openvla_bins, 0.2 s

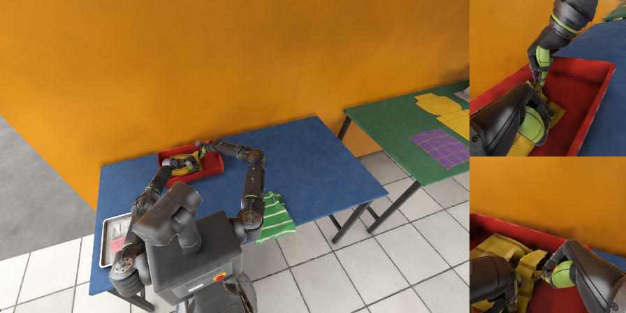R -214 -9 1436, -39 68 63, -22 -73 65, 0, tips 13 39 125, 16 52 126, 6 45 63, -10 42 56, -22 42 51. L -236 74 1405, 40 60 70, -23 80 -55, 0, tips 21 -44 80, 17 -48 125, 6 -43 75, -10 -41 66, -22 -39 60. Base. Camera 1909, -2 -67 -74

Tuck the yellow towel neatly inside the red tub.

129 132 126 127 126 130 1 128 128 128 128 128 128 128 128 128 128 128 128 128 128 128 128 128 127 128 128 128 0 128 128 128 128 128 128 128 128 128 128 128 128 128 128 128 128 128 128
